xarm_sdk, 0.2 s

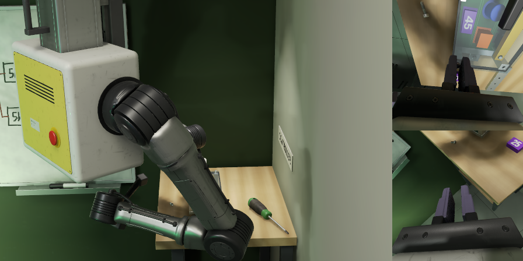R 179 59 69, 75 42 -51, 36 -91 -22, 15. L 375 67 68, 0 0 -100, 78 -62 0, 8. Base. Camera -624 -1296 884, 56 75 -34, 79 -61 -2
right.set_servo_cartesian([179.1, 58.8, 69.3, -156.9, -56.5, 2.2])
right.set_gripper_position(139)
left.set_servo_cartesian([374.5, 66.6, 68.2, -179.9, -0.2, 51.5])
left.set_gripper_position(70)
base.move(0.0, 0.0, 0.0)

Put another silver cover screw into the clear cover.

right.set_servo_cartesian([179.3, 58.5, 69.1, -156.8, -56.5, 2.2])
left.set_servo_cartesian([374.5, 66.6, 67.2, -179.9, 0.1, 27.8])
left.set_gripper_position(3)
base.move(-0.1, 0.0, 0.0)
